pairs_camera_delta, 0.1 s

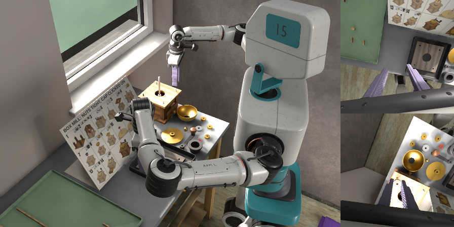R 28 -154 1790, 0 76 65, -26 63 -74, 23. L -93 177 1359, 0 76 65, 19 -64 75, 61. Base. Camera 1215, 0 -76 -65

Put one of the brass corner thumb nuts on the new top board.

R: position x=+0 y=+11 z=+10 rotation rx=+0.0 ry=-0.1 rz=+0.1 grip=-23 | L: position x=+0 y=+0 z=+0 | base forward=+0 left=+0 turn_left=+0.0
